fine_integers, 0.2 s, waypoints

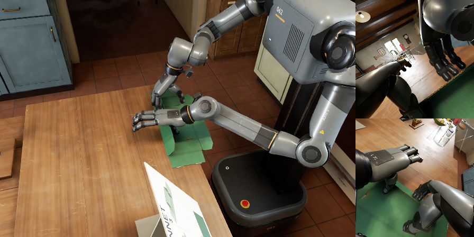R 506 -53 60, -32 9 -94, 95 0 -33, 69, tips 17 4 124, 27 88 125, 6 91 124, -16 90 121. L 590 31 33, 39 -20 -90, -90 14 -42, 96, tips 17 37 106, 32 -129 106, 6 -131 108, -20 -130 104. Base. Camera 733 749 799, -22 -68 -70, -96 27 3
50578,-5332,6036,-20197,-19880,2451,6885,1672,393,12388,2731,8789,12478,560,9066,12432,-1648,9027,12074,59003,3060,3283,-18535,22291,-6170,9600,1702,3716,10600,3178,-12948,10622,560,-13096,10769,-2047,-13029,10384,0,0,0

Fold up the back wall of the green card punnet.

50666,-5440,5829,-20148,-19836,2537,6882,1682,376,12386,2731,8989,12478,560,8817,12463,-1638,9033,12069,59232,3347,2258,-18389,21994,-6446,9600,1551,3626,10695,3153,-12944,10561,560,-13034,10815,-2083,-13053,10438,-12,0,-1
